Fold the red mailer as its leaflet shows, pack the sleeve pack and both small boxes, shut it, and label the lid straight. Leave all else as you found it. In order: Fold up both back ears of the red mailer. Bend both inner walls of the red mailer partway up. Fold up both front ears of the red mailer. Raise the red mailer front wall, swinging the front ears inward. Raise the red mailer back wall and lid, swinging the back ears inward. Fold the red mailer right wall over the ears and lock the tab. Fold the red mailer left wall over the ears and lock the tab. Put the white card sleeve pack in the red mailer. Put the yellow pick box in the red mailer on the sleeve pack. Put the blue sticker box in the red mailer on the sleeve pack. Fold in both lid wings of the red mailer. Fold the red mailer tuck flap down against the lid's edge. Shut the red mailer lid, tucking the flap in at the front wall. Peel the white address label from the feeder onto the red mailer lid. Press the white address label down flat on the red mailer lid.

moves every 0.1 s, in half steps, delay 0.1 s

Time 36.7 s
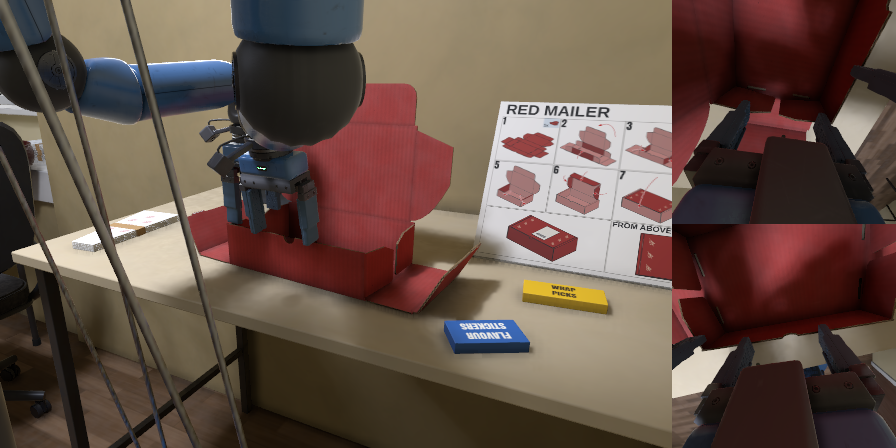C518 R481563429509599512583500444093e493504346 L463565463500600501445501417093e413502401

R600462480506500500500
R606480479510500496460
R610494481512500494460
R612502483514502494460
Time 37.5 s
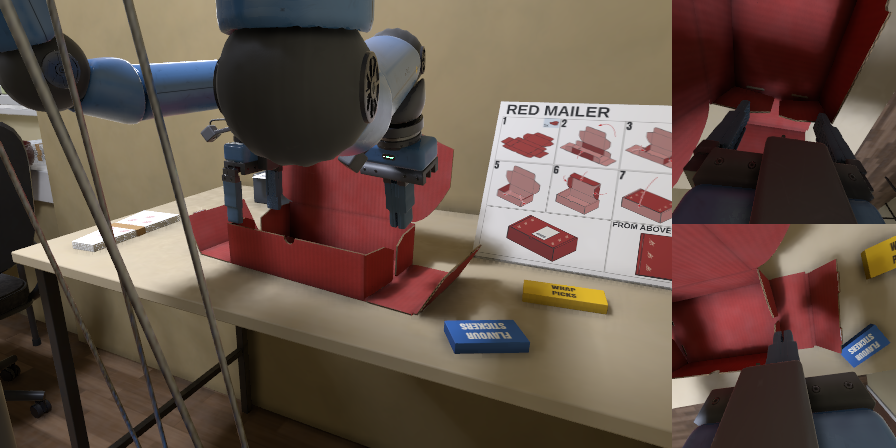C518 R526556419512595528583506445000e493504328 L463565463499600500444500417093e414502401

R610506483514502494500
R602526487518502492500
R590552496520502488500
R564578504522502485500
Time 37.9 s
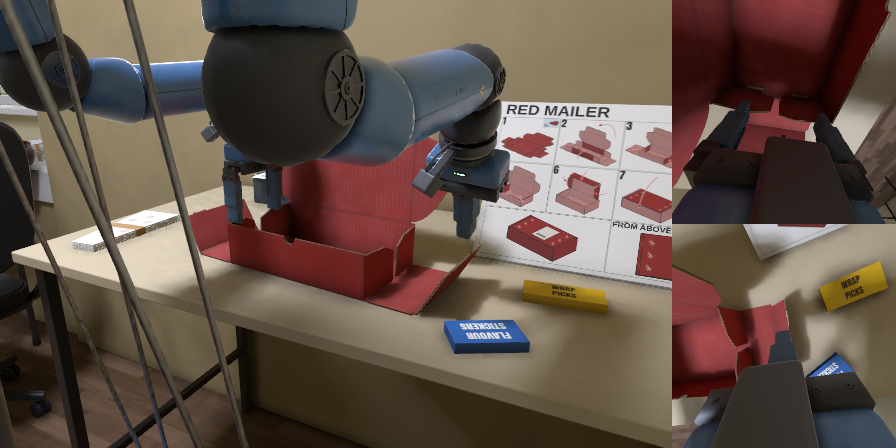C518 R548560415517590540583509444000e491504328 L463565463499600500444500417093e414502401

R536592513524502485500
R504580518520502496500
R481556520514502508500
R475534525512500516500
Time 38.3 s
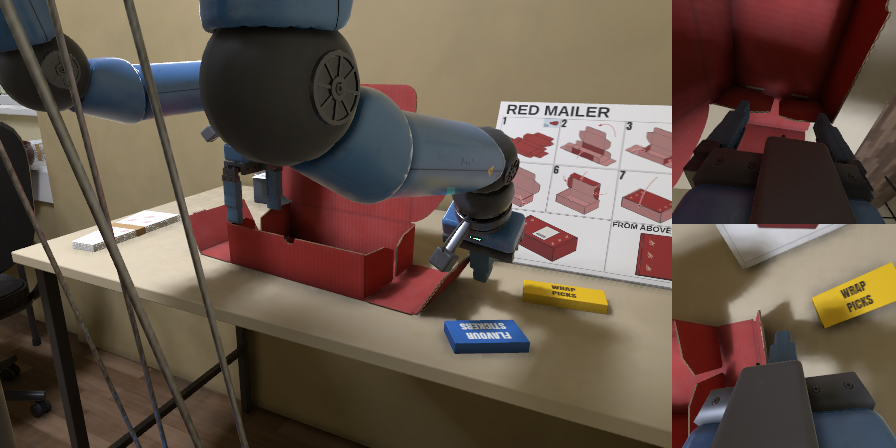C518 R553576417522582553582514445000e491504329 L463565463499600500444500417093e414502401

R475522525512500520500
R475510523
R475504521502500504500
R480496516
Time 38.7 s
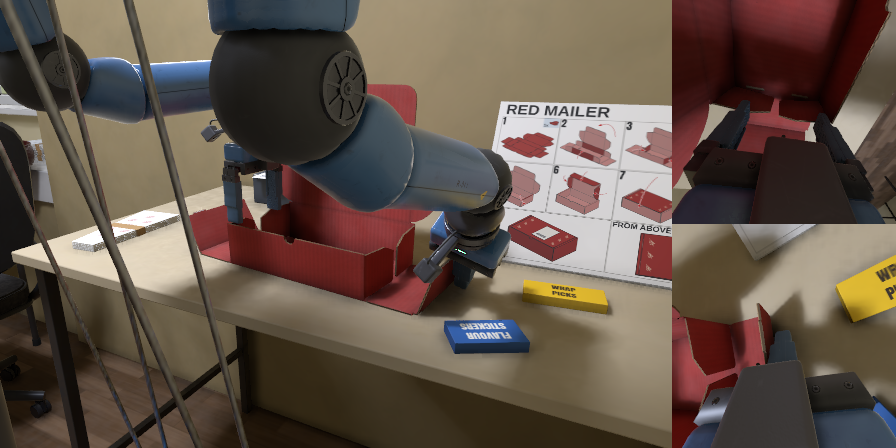C518 R548579421514580559580526446000e492504330 L463565463499600500444500417093e414502401

R488488510
R492476510
R490468510
R486464514
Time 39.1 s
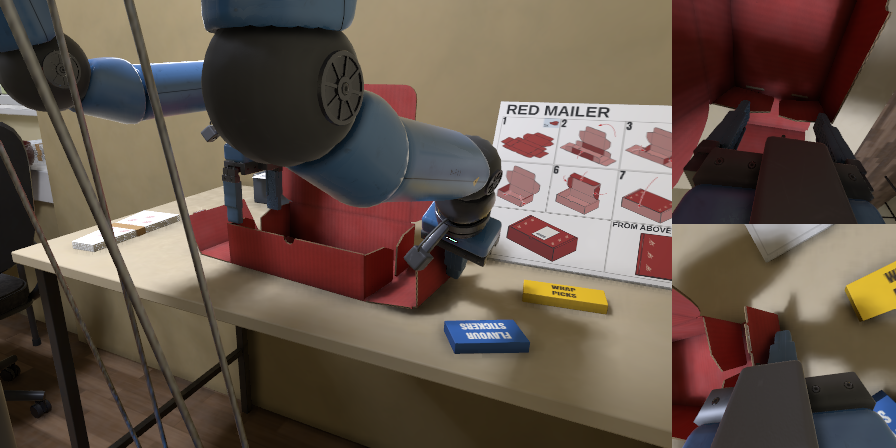C518 R545575423514580559580525446000e491504329 L463565463499600500444500417093e414502401

R480464518
R475464523
R469466525
R463470531
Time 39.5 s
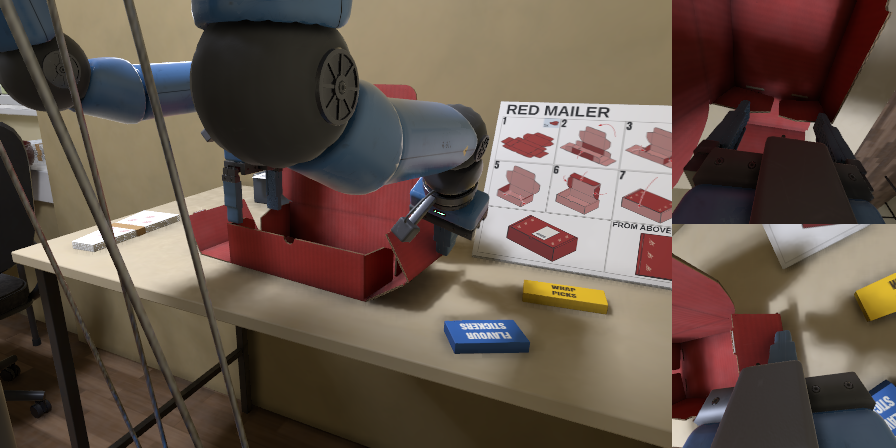C518 R541566426514580559580525446000e490504326 L463565463499600500444500417093e414502401

R459476533500500502540
R457486533500498502540
R461494533498498500540
R473502523494500494540
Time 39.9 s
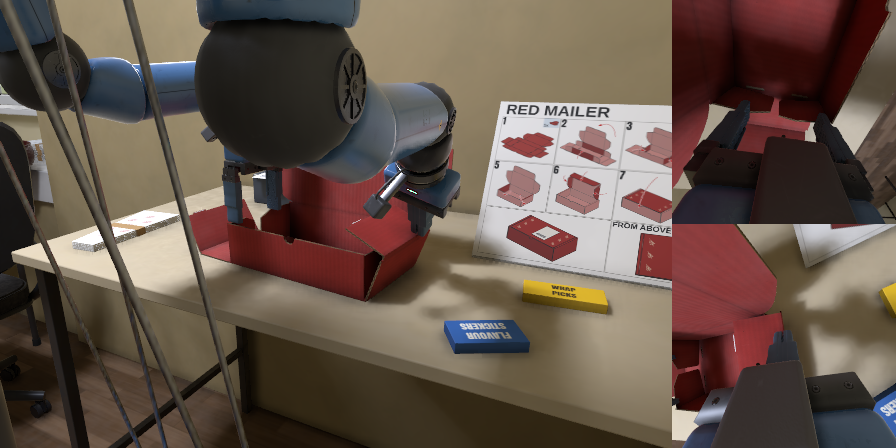C518 R532561432514580559580526446009e491504325 L463565463499600500444500417093e414502401

R488506514492500488540
R496506510490500484540
R494508510488500482540
R494510510486500482535
